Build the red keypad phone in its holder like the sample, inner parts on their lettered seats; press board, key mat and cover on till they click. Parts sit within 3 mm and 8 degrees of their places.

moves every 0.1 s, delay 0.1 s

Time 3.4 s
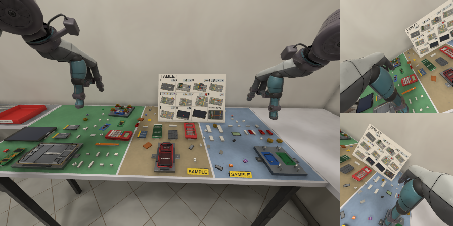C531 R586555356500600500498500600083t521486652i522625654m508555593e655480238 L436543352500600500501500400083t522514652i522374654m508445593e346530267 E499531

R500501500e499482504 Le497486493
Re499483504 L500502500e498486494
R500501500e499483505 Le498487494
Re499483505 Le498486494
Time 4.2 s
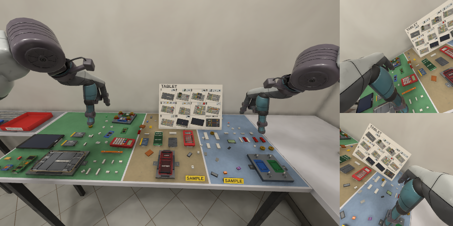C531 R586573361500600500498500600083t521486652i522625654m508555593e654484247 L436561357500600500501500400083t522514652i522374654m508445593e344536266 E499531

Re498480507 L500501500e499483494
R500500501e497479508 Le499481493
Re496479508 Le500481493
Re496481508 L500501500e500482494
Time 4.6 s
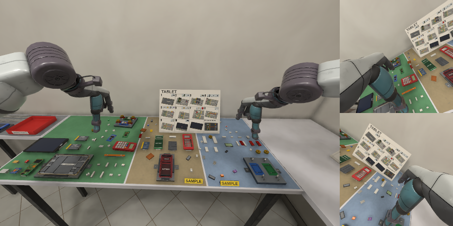C531 R586584365500600500498500600083t521486652i522625654m508555593e652486254 L436572361500600500501500400083t522514652i522374654m508445593e344539268 E499531

Re497482507 Le500482494
Re497482507 Le501482494
Re496481507 Le501480493
Re495482508 L500500500e502480493
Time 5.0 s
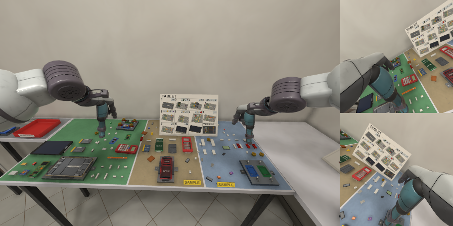C531 R585595370500600500498500600083t521486652i522625654m508555593e651489262 L436583366500600500501500400083t522514652i522374654m508445593e344542270 E499531

R500500500e494482507 Le502479493
R500499500e494483506 Le503480493
Re495487505 L500500500e503484494
R500498500e496489503 L500498499e502487495
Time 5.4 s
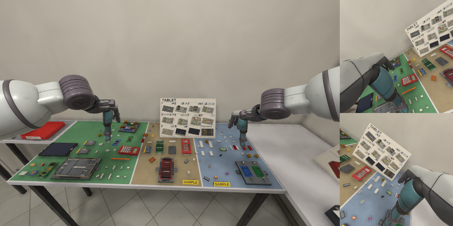C531 R585605376500600499498501600083t521486652i522625654m508555593e649493271 L436593373500600499501499400083t522514652i522374654m508445593e345545274 E499531

R500500499e496493503 L500500499e502490496
Re498494501 Le502491496
R500495502 L500495501
Re497495501 Le501494498
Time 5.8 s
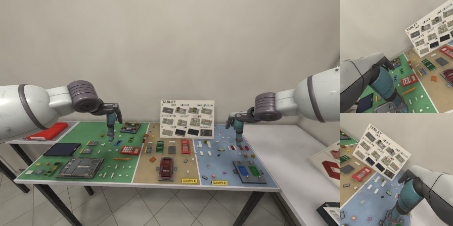C531 R585610382500600500498500600083t521486652i522625654m508555593e646494278 L436598378500600500501500400083t522514652i522374654m508445593e346546278 E499531

R500500499 L500500499
L500494501
hold
hold
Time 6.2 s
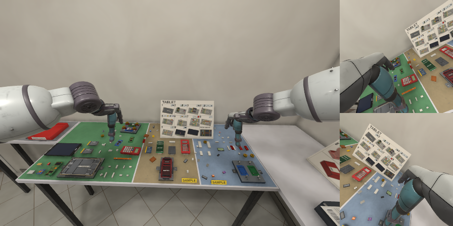C531 R585611382500600499498501600083t521486652i522625654m508555593e646494279 L436599378500600499501499400083t522514652i522374654m508445593e346546278 E499531

hold
hold
R500499500
Re495492501
Re483480506
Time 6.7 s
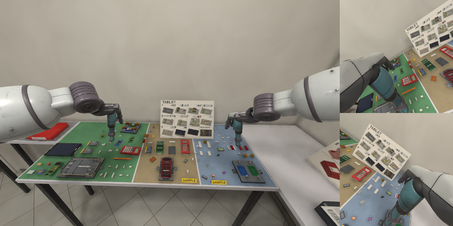C531 R585610382500600500498500600083t521486652i522625654m508555593e645493279 L436598379500600500501500400083t522514652i522374654m508445593e346545278 E499531

Re476472508
Re472471510
Re472472508
Re469473510
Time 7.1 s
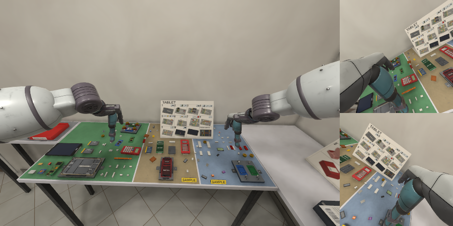C531 R585611383500600500498500600083t521486652i522625654m508555593e634482283 L436599380500600500501500400083t522514652i522374654m508445593e346546279 E499531

Re471475508
Re472477507
Re474482508
Re480487506
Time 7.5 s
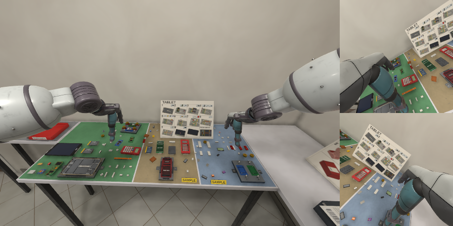C531 R585611383500600500498500600083t521486652i522625654m508555593e623474287 L436599380500600500501500400083t522514652i522374654m508445593e346545279 E499531

hold
hold
hold
hold
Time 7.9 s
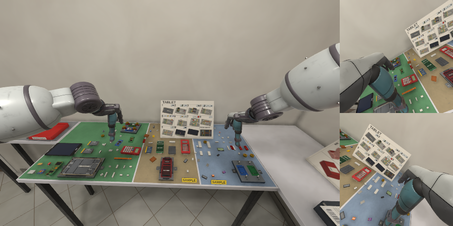C531 R585611383500600500498500600083t521486652i522625654m508555593e621472287 L436599379500600500501500400083t522514652i522374654m508445593e346545278 E499531

hold
hold
R501499500
R503498500
